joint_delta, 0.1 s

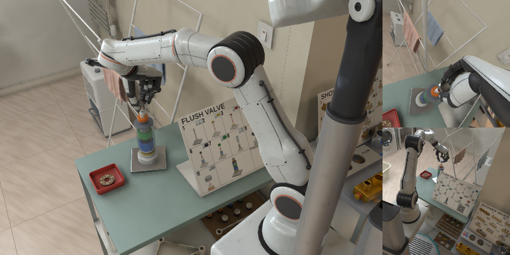R joints -12 27 83 -62 78 71, 722 15 289, 1 0 -100, 43 -90 0, 32, tips 21 40 176, 34 94 178, 9 93 178, -14 61 79, -31 60 72. Torso joints 587. Base. Camera -233 575 1035, 60 -50 -62, -65 -76 -3

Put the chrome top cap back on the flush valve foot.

R496510507500487519485t503532490i497484496m500485494r500500500l501500500 B500500500
